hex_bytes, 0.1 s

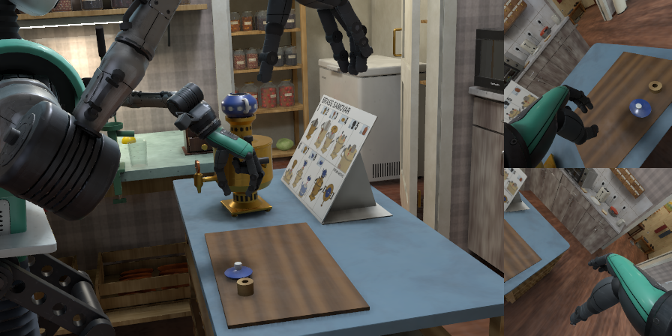R 65 78 752, 0 100 0, 91 -1 42, 96, tips 15 -12 123, 21 106 124, 4 106 125, -13 107 122, -28 104 102. L -50 382 1250, 0 100 1, -99 0 15, 32, tips 15 -23 124, 24 -70 125, 6 -70 125, -10 -40 66, -21 -39 60. Base. Camera 546, -1 26 97, 100 5 0

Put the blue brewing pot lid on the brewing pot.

8008008008008008000008008008008008008008008008008008008008008008008F47E98A47F87FD79EA9A800800800800800800800800800800800800800800800800800800
